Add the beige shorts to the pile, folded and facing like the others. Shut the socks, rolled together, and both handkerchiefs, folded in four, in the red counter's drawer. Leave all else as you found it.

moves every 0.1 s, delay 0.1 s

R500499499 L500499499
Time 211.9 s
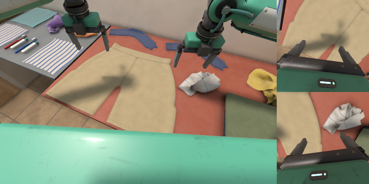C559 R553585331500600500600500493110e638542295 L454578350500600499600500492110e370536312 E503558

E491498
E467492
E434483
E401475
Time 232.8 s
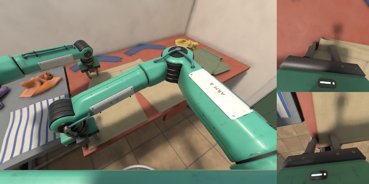C548 R451623288500600500587499548045e533555329 L426623395488597523587500549045e374558312 E500548

R502501499499500501491 L500500500500500500491
R503501500 L501499500
R503501500500500501489 L502499500500500501490
R503501501 L503500501
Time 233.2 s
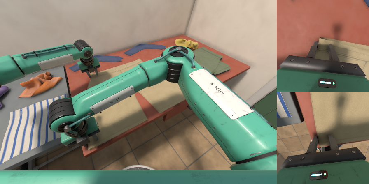C548 R451623288500600500587500549036e534555329 L426623395488597523587499549036e374558312 E500548

R504501501499500500490 L503500501500500501490
R505501501 L504500501
R504501501500500500491 L503500501500500500492
R504501501500500500491 L503500500500500500492
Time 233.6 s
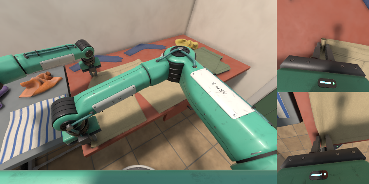C548 R452623289500600500587500548018e535555329 L427623396487597523588500548016e375557313 E500548

R504501501500500500495 L503500500
R504501500500500500495
L502500500
hold
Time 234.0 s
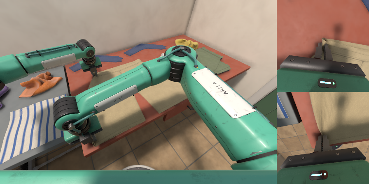C548 R453623289500600500587500549003e536555329 L428623396487597523587500548008e376558313 E500548

hold
R502497499500500500490 L502498500
R503491500 L502495500
R503485500499500501500 L502491500
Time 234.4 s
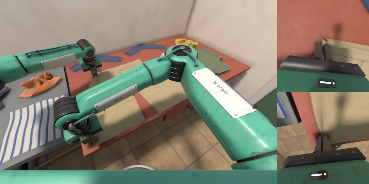C548 R453622290500600500587500549002e536555329 L428622396487597523587500548008e376557313 E500548

R504479500 L503487500500500501500
R505474501500500501500 L504485500
R506470502499500501500 L504483501499500501500
R507469503499500501500 L504483501499500502500e507492505
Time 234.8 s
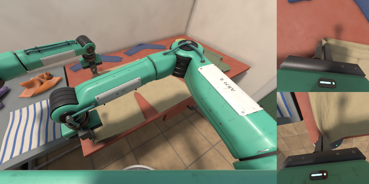C548 R455612290499600499587501549002e539551330 L429618397486597522587501548008e377556314 E500548

R508469503499500501500 L504484502e508491506
R510469503499500501500 L505484501500500501500e507492505
R511469504499500502500 L505485501499500501500
R512470505 L505485502499500502500
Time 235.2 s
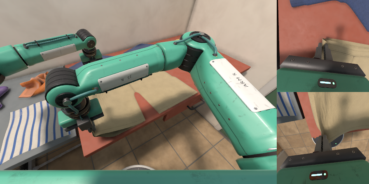C548 R458599292497600498587504549002e544545330 L431611397485597521587503548008e379552315 E500548

R513471506 L505485502
R514472507499500501500 L506485502500500501500
R515473507 L507486502500500501500
R517473508499500501500 L508486503499500502500
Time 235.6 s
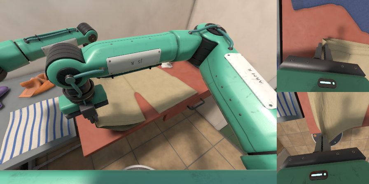C548 R464587295495600497587506549002e552540330 L433605399483596520587505548008e382549317 E500548

R518474508499500501500 L508486503
R519475509499500502500 L508486503500500501495
R519477510 L508487503500500501500
R521478510 L509487504499500502500
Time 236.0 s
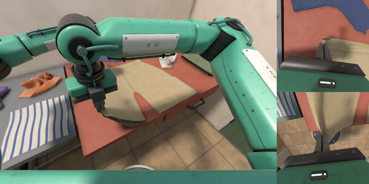C548 R471576299493600496587509549002e561536330 L436600400481596519587508548004e386547319 E500548

R521479510499500501500 L510488504
R523479511 L510488504500500502500
R523481512499500501500e527496497 L510488504
R524483512499500501500 L510489504499500501500
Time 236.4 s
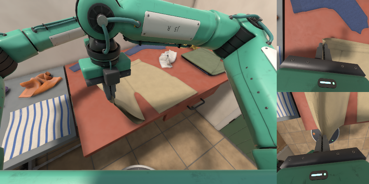C548 R480568304491599495587510549002e571534329 L440595403479596518587510548004e391545321 E500548

R525484512499500501500 L511490504499500501500
R525485512500500501500 L511490505500500502500e517493507
R525487512500500501500 L511490505500500502500
R523489511499500501500 L510491504
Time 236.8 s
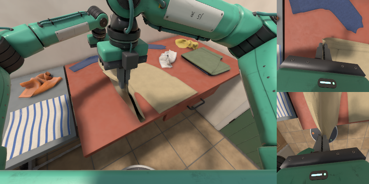C548 R489562309490599494587512549002e583533327 L444592405477596517587512548004e396542324 E500548

R519491509 L509494503
R514494507e516497495 L506496502500500501500
R510496504500500500500e515493494 L504497501
R505497501 L502497500
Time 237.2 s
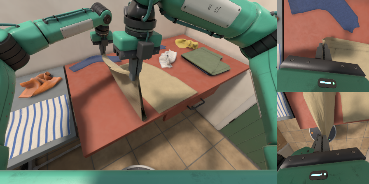C548 R498558314489599493586513549002e591534325 L447589407476596517587513548004e401541325 E500548

hold
R500499499
hold
hold
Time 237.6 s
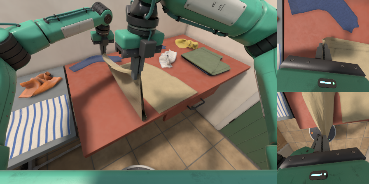C548 R498558315488599493586513549002e593532324 L448589407476596517587513548004e402540326 E500548

hold
L500499499
hold
hold
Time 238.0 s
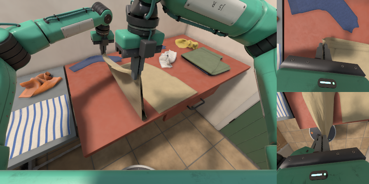C548 R498558315488599493586513549002e593532324 L447589407476596517587513548004e401540326 E500548

hold
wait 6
B501499500
B504492500
L500499499 B511481500
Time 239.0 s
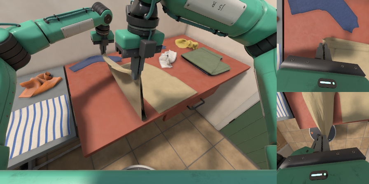C548 R499558315489599493586513549002e593532324 L448589407476596517587513548004e402540326 E500548

B518468500
L505500501499500501500 B524458499
R504500501 B528451499
B529450499
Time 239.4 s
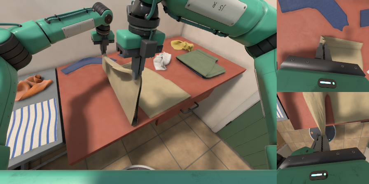C548 R499558315489599493586513549002e591532323 L448589407476596516587514548004e400540325 E500548

B526455500
B521464500
R497498496500500500500 B514475500
B507488500
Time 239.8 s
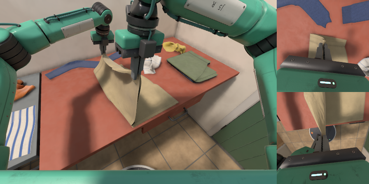C549 R498558314488599493586514549002e590532323 L447589407475596516586514548004e399540324 E500548

hold
hold
hold
hold
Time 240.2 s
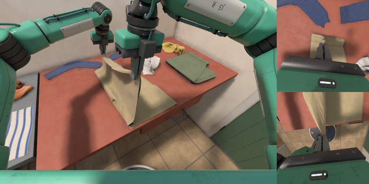C548 R498558314488599493586514549002e594532324 L447589407476596516586514548004e402540326 E500548

hold
hold
hold
hold
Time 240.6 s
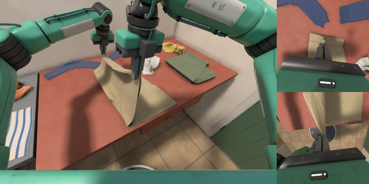C548 R498558315488599493586514549002e593532324 L447589407476596516586514548004e402540326 E500548

hold
hold
hold
hold
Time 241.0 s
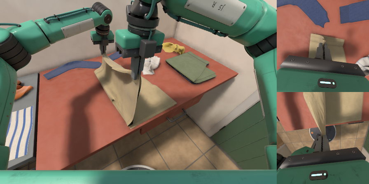C548 R498558315488599493586514549002e593532324 L447589407476596516587514548004e402540326 E500548

hold
hold
hold
hold
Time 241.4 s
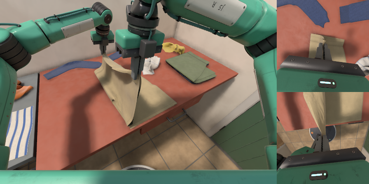C548 R498558315488599493586514549002e593532324 L447589407476596516587514548004e402540326 E500548

hold
R504500501499500501500 L502499500500500501500
R508502503499500502500 L503500501500500502500
R513504505499500503500 L506501502500500503500
R517506506498500504500 L507501502500501504500
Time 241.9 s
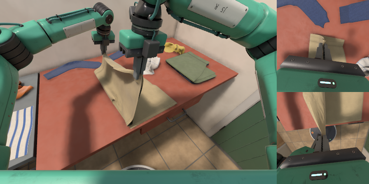C548 R500559316487599492586515549002e595534324 L448589407474595516586515548004e403540326 E500548

R520508508497500505500 L508501503499501505500
R523511510497500505500 L509502504499500506500
R524512511497500505500 L509504504500500506500
R523513510496500506500 L509505504500501506500
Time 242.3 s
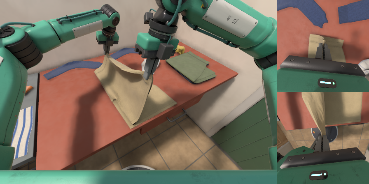C548 R509563320479597488584524548002e606542321 L452591409467593515585523547004e410540329 E500548

R521513510496500506500 L508505504499501506500
R521514510497500506500 L508505504499500506500
R520516510497501506500e525520485 L507506504499500506500
R519517510496501506500 L507507503500501507500
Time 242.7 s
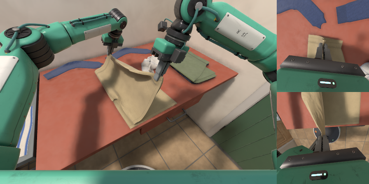C548 R519569325470594483582534546002e617552316 L455593412459590514583531547004e418542331 E500548

R519518510496500506500 L507507503500501507500
R518518509497500506500 L507508503499501506500
R517520509497500506500 L507509503499501506500
R516521508496500506500 L506509503499501506500
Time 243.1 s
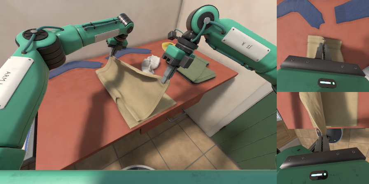C548 R526577329461590479578544544002e627560309 L458597413451586513580539545004e426544332 E500548

R515522508496500506500 L505509502499501506500
R515522507497500506500 L505510502499501507500
R513523507497500506500 L505510502499502507500
R512524506496500506500e511514486 L505510502499502506500
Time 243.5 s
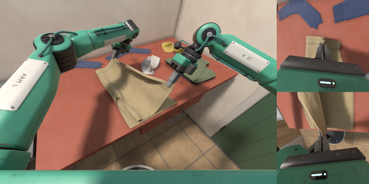C548 R533587333453584474574554541002e634569302 L461601415443581513577547543004e435547333 E500548

R511525505496500506500 L504510502500501506500
R510525505497500506500 L503511501499501506500
R508525504497500506500 L503511501499502506500
R508525504496500506500 L503510501499502506500
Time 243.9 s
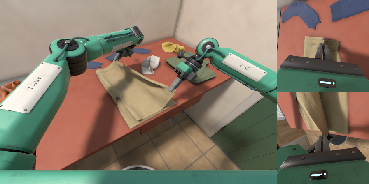C548 R538599336445578470568563538002e638575295 L463606416436576513573554541004e443551334 E500548

R506523503497500505500 L502509500499501506500
R504519501498500504500 L501507500500501505500
R502514500498500503500 L500505500500501503500
R501510500498500502500 L499504499499501502500
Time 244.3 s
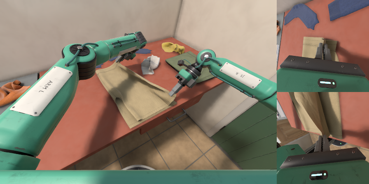C548 R541608338439572466563569535002e639581291 L464610417431571513570560539004e450556333 E500548

R500504500499500501500
hold
L499499498
hold
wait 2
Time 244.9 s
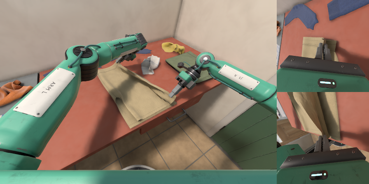C548 R541610338438571465562571534002e639583290 L465611417430570513569562538004e452557333 E500548

R498499498 L498499498
L497499498
R498499499
hold
hold
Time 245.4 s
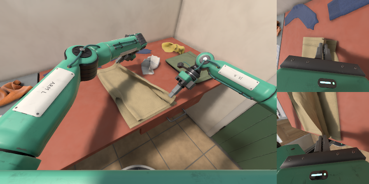C548 R541610338438571465562571534002e639583291 L464611417430570513569562538004e451557333 E500548

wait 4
R499498498
R498494498 L498497498
R496489497501500499500 L497495498501500500500
R493483495501500498500 L496493497501499499500
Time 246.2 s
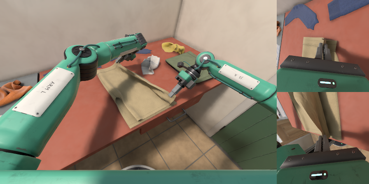C548 R540609338438571466562571534002e639583291 L464611417430570513569561538004e451557333 E500548

R491478494501500498500 L495492496e497493499
R489472493502500498500 L494490496500500498500
R486469491502500497500 L494488496500500497500
R484468489502499496500 L493488495501499497500
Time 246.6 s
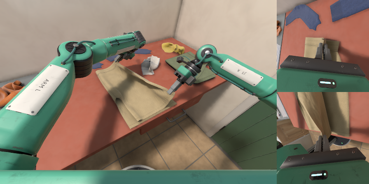C548 R536600335441574468564567536002e638580293 L463608416432572513570559539004e447554333 E500548

R483469490501499497500 L492488495501499498500
R483471489501500497500e490485515 L492489495500500498500
R483472489502500497500e491484514 L493489495500500498500
R481473488502500497500e489485515 L492489494501499498500
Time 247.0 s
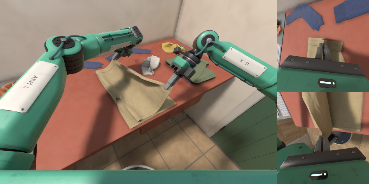C548 R530587331445578469568563538002e635574299 L460603415434574513572557540004e441549334 E500548

R480476488502500497500 L492489494501499497500
R479477487502500496500 L491490495
R478477486502500496500 L491491494500500497500
R477478486502500497500 L490491494500499497500
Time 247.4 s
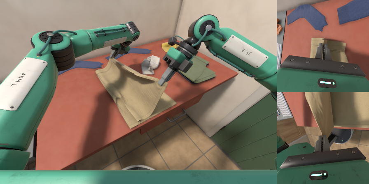C548 R521577326449581472571558540002e629566306 L457599413437576513574554541004e434546333 E500548

R476479486502500497500 L489491494500499497500
R475480485502500497500 L489491493500499498500
R474482484501500496500 L489492493500499498500
R473483483501500496500e474479516 L489492493500499497500e487494497
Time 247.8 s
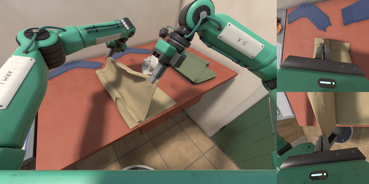C548 R511568320453585474574553541002e621559313 L453595410440579512575551542004e427543332 E500548

R472483483502500497500 L489493493e487493496
R475485484502500498500 L490493493501500498500
R479489487502500498500 L492494494
R485493490501500498500 L494496496500500498500
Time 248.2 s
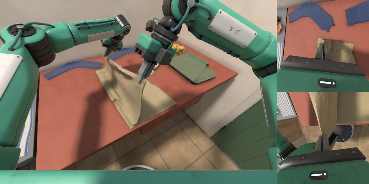C548 R500562314457587477576549542002e610550320 L449593408443581512577548543004e420540331 E500548

R490495492 L496497497
R495497495 L497498498
R498498498
hold
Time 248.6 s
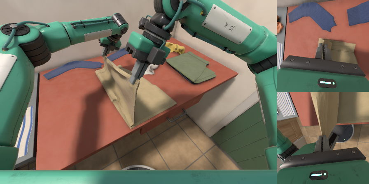C548 R496561312459588477577547543002e605547322 L447592407444582512577547543004e417539330 E500548

hold
L500499499
hold
L501499499
hold
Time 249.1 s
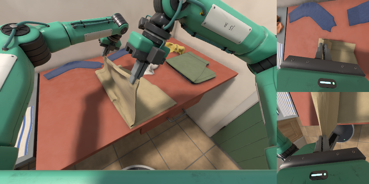C548 R496561312458588477577547543002e605547322 L447592407444582512577547543004e417539330 E500548

hold
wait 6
R504501500 L501500500
R507503502 L502501501500500501500
R512505505499500502500 L504502501500500502500
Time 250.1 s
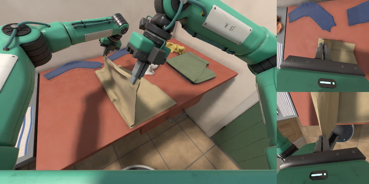C548 R497561312459588477577547543002e606548322 L448593408444582512577547543004e418539330 E500548

R515507507498500503500 L505503501500500502500
R518511508498500503500 L506505501500500503500
R520513510498500503500 L507506502500501503500
R521515511498500503500 L507507503500501503500
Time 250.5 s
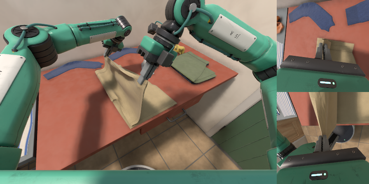C548 R504565316455586475575552542002e612553319 L450595408441580511575550542004e422541331 E500548

R520516510498500503500 L506507503500501503500
R519517509499500503500e520517486 L506507502500501503500
R518518509499499502500e520516486 L506507502500500502500
R518520509499500502500e517516486 L506507503500500502500
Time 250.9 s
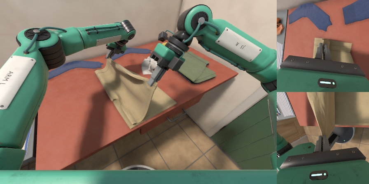C548 R512572321451583473572556540002e621561313 L453598410437577512574554541004e427543332 E500548

R517521509498500502500e516516486 L506508503500501502500
R517522509498500502500 L506508503500501503500
R516522509499500502500 L506508502
R516522508499500503500 L505508502499500502500
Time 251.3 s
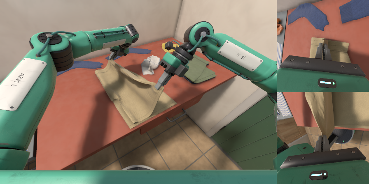C548 R520582325448580471570560539002e628568307 L456602412435575512572556541004e433546333 E500548

R516522508499500503500 L505508502499501502500
R515522508499500502500 L506507502500501502500
R514522508499500502500 L506508502500501502500
R514522507498500502500 L504509503500501503500
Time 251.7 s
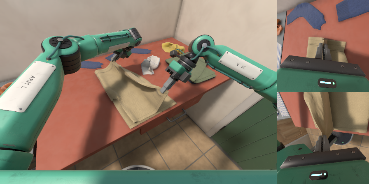C548 R527592329445577469567563538002e634575300 L459606413433573512571558539004e438550334 E500548

R514523507498500502500 L505509503
R514523507499500502500 L505508502500500502500
R513523507499500502500 L505508502499500502500
R513523507499500502500e505508491 L504509502499501503500
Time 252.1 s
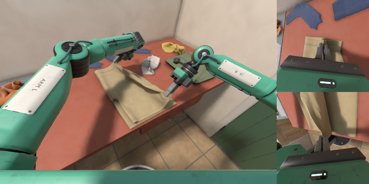C548 R533602333442575468565567537002e637580295 L461610415431571512569561539004e444554334 E500548

R513523507498500502500e506506491 L504508502
R511521505499500502500 L503507501500501502500
R508517504499500502500 L503506500
R506512503 L502504500500500501500
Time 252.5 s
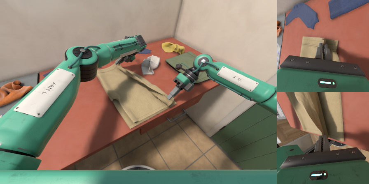C548 R539612336439572466562570535002e639583291 L463614416429569512568564537004e451558333 E500548

R504509501 L501503500500500501500
R501504500500500500500
hold
R499499499
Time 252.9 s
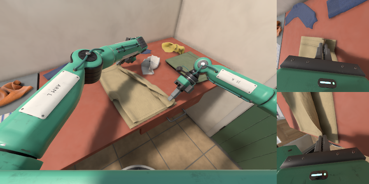C548 R540616337438571466562571535002e640585289 L464615417428568512567564537004e454560333 E500548

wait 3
L498499498
L497499497
hold
hold
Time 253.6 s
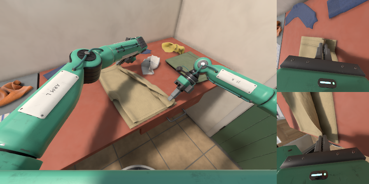C548 R540616337438571466562571535002e640585289 L464615417428568512567564537004e454560333 E500548

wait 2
R501500500 L500501499
R503502501 L502503500
R504503501 L503504501
R504503501500500500521 L503503501500500500520
